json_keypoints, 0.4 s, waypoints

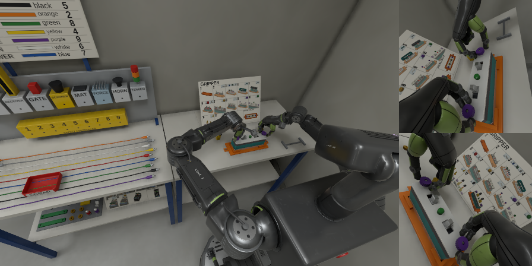R 518 -222 98, -2 0 -100, 89 45 -2, 27, tips 14 26 125, 24 69 126, 6 67 125, -10 41 60, -22 41 54. L 519 -48 97, 1 1 -100, -60 80 0, 25, tips 14 -26 124, 24 -66 125, 6 -66 125, -10 -40 58, -22 -41 52. Base. Camera -40 387 815, 65 -24 -72, -29 -96 7
{"right": {"points": [519.7, -221.5, 217.7, 496.4, -232.4, 98.1, 538.8, -211.1, 97.3], "thumb": [14.5, 25.5, 124.7], "index": [24.1, 68.7, 126.1], "middle": [5.8, 67.4, 125.2], "ring": [-9.6, 41.2, 60.2], "little": [-22.1, 40.6, 54.3]}, "left": {"points": [518.5, -48.7, 217.5, 505.5, -29.5, 97.6, 532.8, -65.9, 97.4], "thumb": [14.5, -25.7, 124.2], "index": [24.1, -66.5, 125.1], "middle": [5.8, -65.9, 125.1], "ring": [-9.8, -40.4, 57.6], "little": [-22.1, -40.5, 52.3]}, "base": [0.0, 0.0, 0.000]}

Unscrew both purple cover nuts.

{"right": {"points": [519.7, -221.1, 218.7, 499.6, -217.6, 99.1, 534.4, -224.4, 98.4], "thumb": [15.5, 31.6, 124.7], "index": [24.1, 61.9, 125.6], "middle": [6.8, 62.4, 125.2], "ring": [-9.6, 40.0, 65.7], "little": [-21.2, 38.7, 60.0]}, "left": {"points": [518.3, -48.3, 217.7, 518.7, -34.8, 97.8, 518.5, -61.0, 97.7], "thumb": [15.5, -30.8, 124.2], "index": [24.1, -62.5, 125.1], "middle": [6.8, -61.5, 125.1], "ring": [-9.8, -40.4, 66.0], "little": [-21.0, -39.5, 59.6]}}
